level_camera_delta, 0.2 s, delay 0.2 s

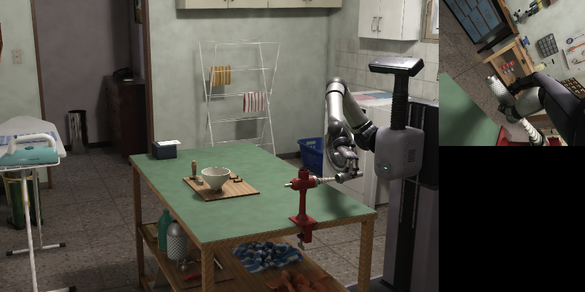R 499 629 1912, -8 96 -25, 35 -21 -91, 23, tips 12 19 104, 19 54 105, 5 55 105, -9 36 47. Base. Camera 784, 0 26 97, 100 1 0

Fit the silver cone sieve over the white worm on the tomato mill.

R466500484499501505485t500517495i500493498m500491496r500500500 B500500500
